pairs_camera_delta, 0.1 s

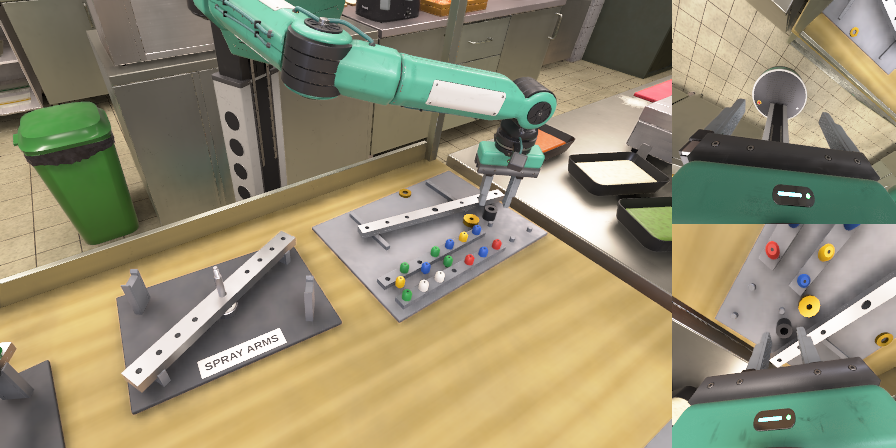R 328 -51 825, -1 76 65, -99 -9 9, 38. L 140 -511 906, -1 77 64, -56 53 -64, 110. Base. Camera 549, 1 -76 -65

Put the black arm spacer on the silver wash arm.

R: position x=-1 y=+6 z=+4 | L: position x=+0 y=+0 z=+0 rotation rx=+0.0 ry=+0.0 rz=+0.0 | base forward=+0 left=+0 turn_left=+0.0
